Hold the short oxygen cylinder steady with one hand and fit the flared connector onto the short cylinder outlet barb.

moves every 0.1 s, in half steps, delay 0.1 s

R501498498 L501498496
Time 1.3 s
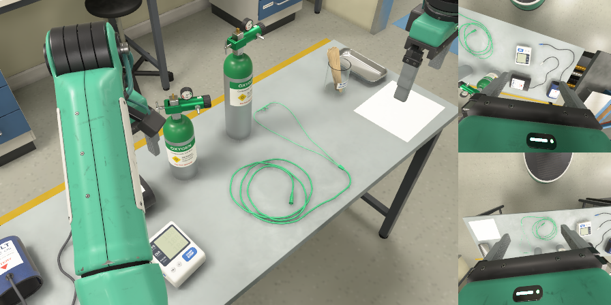C549 R576617389500600500431500428110e657605405 L453629350500600500431500428110e478614270

B503502498
B510508492
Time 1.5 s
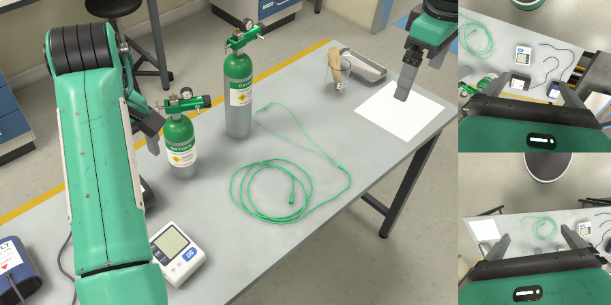C549 R576617389500600500431500428110e657605405 L453629350500600500431500428110e478614270

B520515484
L494504500 B530522477
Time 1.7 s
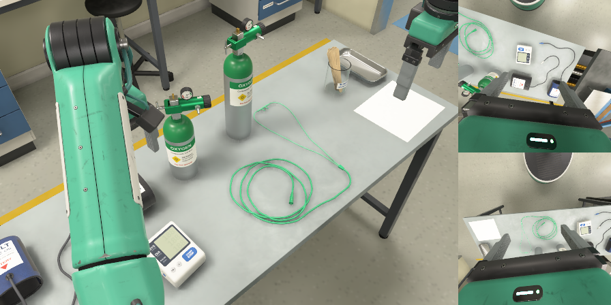C549 R575617391500600500429500429110e655605405 L451629355500600500429500430110e473614274

B538528472
B544532467
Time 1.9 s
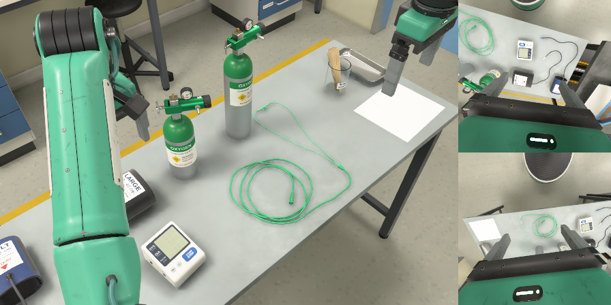C549 R571617393500600500427500431110e653605405 L445629361500600500427500432110e469614278

R502498494 B549535462
B552536460
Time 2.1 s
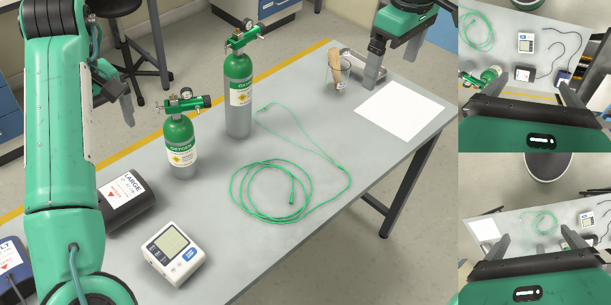C549 R564617397500600500424500435110e648605404 L437630371500600500424500436110e458614286

B552536461
B550535463
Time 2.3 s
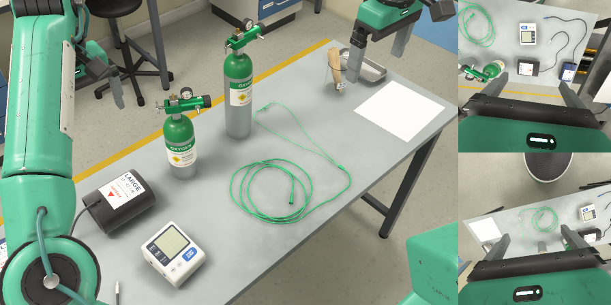C549 R558617401500600500420500440110e643605404 L430629384500600500420500440110e445614298

B545533465
B539528470
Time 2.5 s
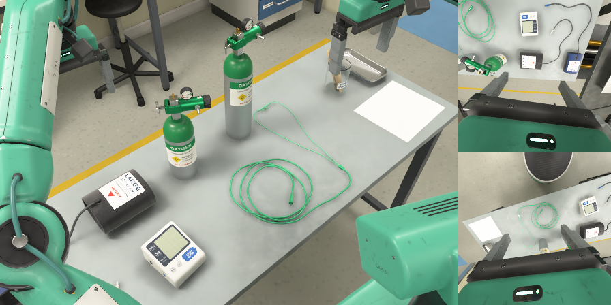C549 R551617407500600500416500446110e634605404 L422630399500600499416500446110e429614314

B531523476
B522516483
